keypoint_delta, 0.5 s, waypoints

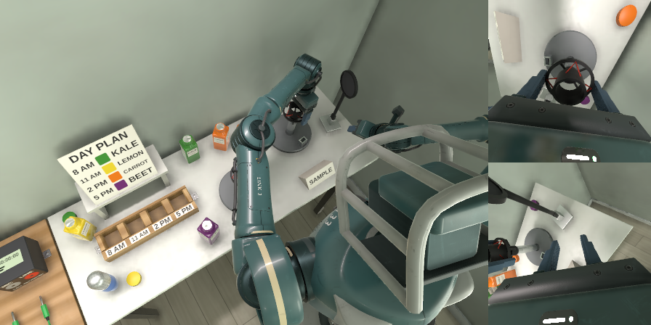R 393 902 549, -14 82 56, 91 33 -24, 41. L 193 896 622, 1 100 -1, -55 1 84, 84. Base. Camera 1040, 2 90 43, 100 -2 0

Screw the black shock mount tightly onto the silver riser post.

R500500501500500499500501498 L500500501601499503402501497 B500500500
